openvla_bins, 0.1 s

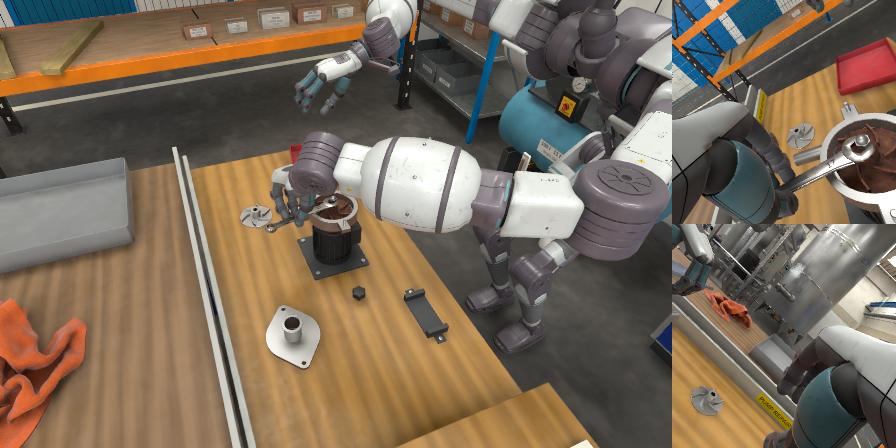R -56 -319 1176, -46 71 54, -74 3 -67, 46, tips 21 25 153, 30 91 154, 5 91 155. L -90 -19 951, -5 71 70, 61 58 -54, 10, tips 21 -43 153, 30 -73 155, 6 -74 154. Base. Camera 1528, 2 -73 -68

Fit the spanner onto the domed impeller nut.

128 128 128 128 128 128 100 128 128 128 128 128 128 128 128 128 128 128 128 128 128 128 0 128 128 128 128 128 128 128 128 128 128 128 128
